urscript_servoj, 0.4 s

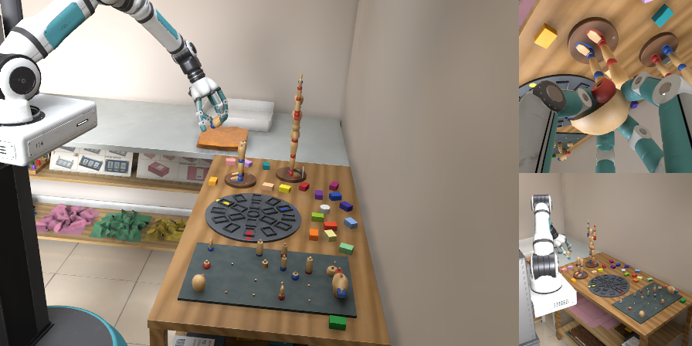R joints -70 48 81 -44 50 101, 411 584 227, 55 -4 -84, 84 -3 55, 25, tips 0 -26 147, 34 -11 148, 10 14 150, -11 15 149, -86 -28 146. Torso joints 723. Base. Camera 946 -1011 790, -21 89 -41, 96 26 6
servoj([-1.2246, 0.8449, 1.4111, -0.7648, 0.8678, 1.7694])
rq_move(215)
set_thumb([0.000, -0.026, 0.147])
set_index([0.034, -0.011, 0.148])
set_middle([0.010, 0.014, 0.150])
set_ring([-0.011, 0.015, 0.149])
set_little([-0.086, -0.028, 0.146])
set_torso([0.723])
set_base([0.000, 0.000, 0.0000])

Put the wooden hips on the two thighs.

servoj([-1.2518, 0.8563, 1.4307, -0.8859, 0.8852, 1.8870])
rq_move(239)
set_thumb([0.000, -0.022, 0.146])
set_index([0.027, -0.010, 0.146])
set_middle([0.010, 0.012, 0.149])
set_ring([-0.009, 0.013, 0.148])
set_little([-0.086, -0.028, 0.147])
set_base([0.000, 0.000, -0.0001])
